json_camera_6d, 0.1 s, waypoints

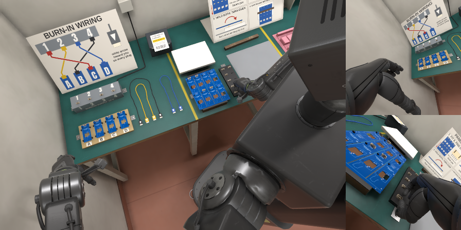R 308 -109 1025, 8 38 92, -34 -86 38, 5, tips 15 27 90, 15 52 92, 5 37 62, -8 34 56, -18 33 50. L -252 154 596, 9 41 91, 76 56 -33, 81, tips 13 10 103, 18 -89 104, 3 -90 105, -11 -90 102, -24 -88 86. Base. Camera 1738, -9 -41 -91
{"right": {"position": [0.308, -0.109, 1.025], "rotation": [-0.936, 0.346, -0.061, -0.342, -0.858, 0.383], "gripper": 0.005, "thumb": [0.015, 0.027, 0.090], "index": [0.015, 0.052, 0.092], "middle": [0.005, 0.037, 0.062], "ring": [-0.008, 0.034, 0.056], "little": [-0.018, 0.033, 0.050]}, "left": {"position": [-0.252, 0.154, 0.596], "rotation": [0.647, -0.717, 0.258, 0.757, 0.564, -0.331], "gripper": 0.081, "thumb": [0.013, 0.010, 0.103], "index": [0.018, -0.089, 0.104], "middle": [0.003, -0.090, 0.105], "ring": [-0.011, -0.090, 0.102], "little": [-0.024, -0.088, 0.086]}, "base": [0.000, 0.000, 0.000]}

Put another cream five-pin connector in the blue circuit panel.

{"right": {"position": [0.306, -0.108, 1.041], "rotation": [-0.933, 0.353, -0.068, -0.350, -0.852, 0.389], "gripper": 0.004, "thumb": [0.015, 0.028, 0.090], "index": [0.015, 0.052, 0.091], "middle": [0.005, 0.037, 0.063], "ring": [-0.008, 0.034, 0.055], "little": [-0.018, 0.033, 0.050]}, "left": {"position": [-0.252, 0.154, 0.596], "rotation": [0.648, -0.717, 0.259, 0.757, 0.564, -0.330], "gripper": 0.081, "thumb": [0.013, 0.010, 0.103], "index": [0.018, -0.089, 0.104], "middle": [0.003, -0.090, 0.105], "ring": [-0.011, -0.090, 0.102], "little": [-0.024, -0.088, 0.086]}, "base": [0.000, 0.000, 0.000]}
